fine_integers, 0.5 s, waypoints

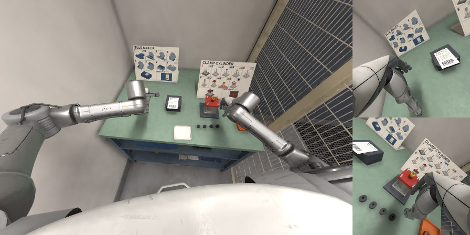R 543 -379 161, 0 1 -100, 99 -12 0, 26, tips 14 23 134, 16 84 136, 7 47 81, -11 43 71. L 643 81 209, 0 0 -100, -100 0 0, 104, tips 9 10 133, 25 -112 135, 6 -113 135, -11 -113 131. Base. Camera 127 -13 755, 57 -9 -82, -16 -99 0
54339,-37880,16084,-23486,-20796,-75,2642,1398,2262,13410,1643,8372,13555,651,4677,8076,-1066,4336,7102,64278,8116,20875,22207,-22205,-37,10370,877,988,13310,2491,-11247,13484,649,-11253,13532,-1138,-11317,13131,0,0,0

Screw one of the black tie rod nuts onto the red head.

52243,-37937,6811,-23799,-20423,-18,1862,1445,2734,13380,1683,7364,13516,656,4672,8025,-1066,4336,7202,64268,8125,20885,22206,-22198,-29,10370,877,988,13310,2492,-11248,13484,649,-11252,13532,-1138,-11317,13131,-2,-2,-2
